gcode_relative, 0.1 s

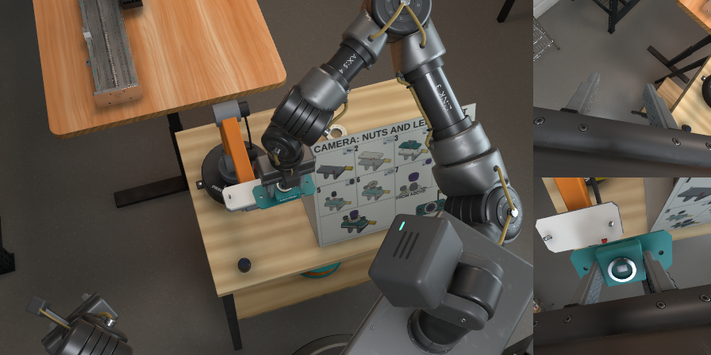R 425 -170 285, 0 -1 -100, -56 -83 1, 53. L 548 293 356, 64 -7 -77, -10 -99 0, 60. Base. Camera 125 286 1308, 29 -39 -87, -79 -61 0

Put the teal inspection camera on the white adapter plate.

T1 G91 G1 X-0.1 Y2.4 Z-0.9 A0.0 B0.0 C0.0 S43.5
